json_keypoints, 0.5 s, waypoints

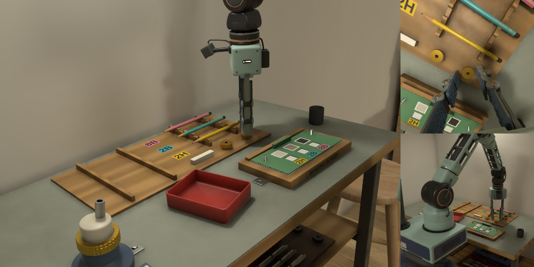R 504 -18 47, -1 0 -100, 71 -71 -1, 37. Base. Camera -62 663 396, 67 -63 -39, -70 -71 -6
{"arm": {"points": [504.9, -18.4, 166.7, 483.8, 2.0, 46.9, 524.3, -38.3, 46.5]}, "base": [0.0, 0.0, 0.000]}

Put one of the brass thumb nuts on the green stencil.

{"arm": {"points": [505.6, -19.4, 152.7, 484.6, 0.6, 32.8, 525.1, -39.8, 32.6]}, "base": [-0.1, -0.1, 0.000]}
